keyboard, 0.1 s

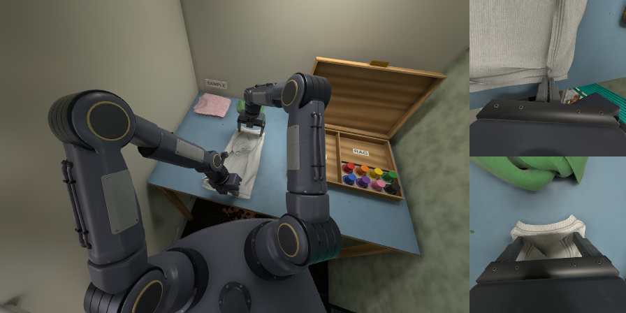R 79 690 596, 0 100 0, 96 0 -27, 103. L 3 680 264, 41 91 -11, 87 -42 -24, 2. Base. Head -15 57. Camera 706, 0 84 54, 100 0 0

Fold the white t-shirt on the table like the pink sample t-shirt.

L> a2 r1 z15
